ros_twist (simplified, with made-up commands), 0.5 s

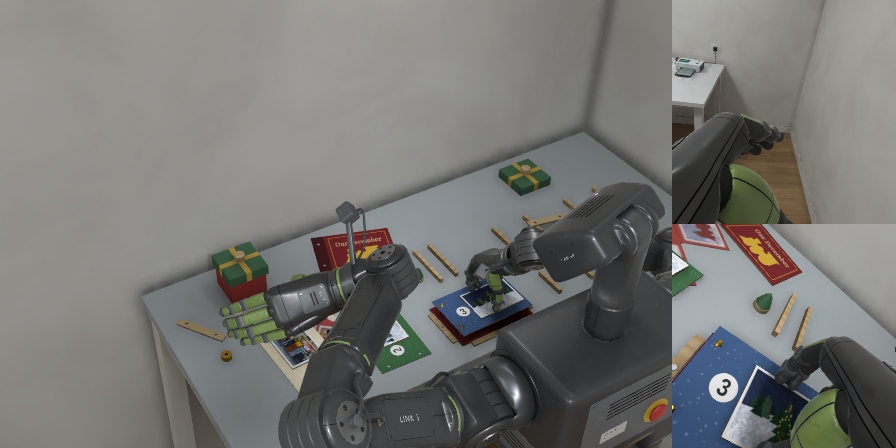R 453 -145 844, -1 0 -100, 100 -2 -1, 57, tips 14 8 125, 23 79 125, 6 81 125, -11 43 56, -22 42 52. L 323 420 1215, 73 27 -62, 22 -96 -17, 96, tips 15 12 123, 21 -106 124, 4 -106 125, -13 -107 122, -28 -104 102. Base. Camera -649 838 2250, 66 -38 -64, -50 -87 0

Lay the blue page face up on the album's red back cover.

right_twist: {linear: {x: -0.003, y: 0.000, z: -0.011}, angular: {x: 0.00, y: 0.00, z: 0.00}}
right_gripper: {position: 0.043}
right_thumb: {thumb_x: 0.000, thumb_y: 0.000, thumb_z: 0.000}
right_index: {index_x: 0.000, index_y: 0.000, index_z: 0.000}
right_middle: {middle_x: 0.000, middle_y: 0.000, middle_z: 0.000}
right_ring: {ring_x: 0.000, ring_y: 0.000, ring_z: 0.000}
right_little: {little_x: 0.000, little_y: 0.000, little_z: 0.000}
left_twist: {linear: {x: 0.000, y: 0.000, z: 0.000}, angular: {x: 0.00, y: 0.00, z: 0.00}}
left_gripper: {position: 0.096}
left_thumb: {thumb_x: 0.000, thumb_y: 0.000, thumb_z: 0.000}
left_index: {index_x: 0.000, index_y: 0.000, index_z: 0.000}
left_middle: {middle_x: 0.000, middle_y: 0.000, middle_z: 0.000}
left_ring: {ring_x: 0.000, ring_y: 0.000, ring_z: 0.000}
left_little: {little_x: 0.000, little_y: 0.000, little_z: 0.000}
cmd_vel: {linear: {x: 0.000, y: 0.000}, angular: {z: 0.000}}
